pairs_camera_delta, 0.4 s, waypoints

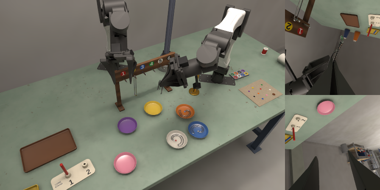R -71 -50 739, 3 100 0, 99 -3 -10, 55. L 73 -38 756, -92 25 29, 3 81 -59, 1. Camera 789, 0 -69 -73

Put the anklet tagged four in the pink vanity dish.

R: position x=+63 y=-7 z=-15 rotation rx=-16.7 ry=-1.4 rz=-1.6 grip=-5 | L: position x=-10 y=+16 z=-61 rotation rx=-7.2 ry=-1.9 rz=-4.6 grip=-1
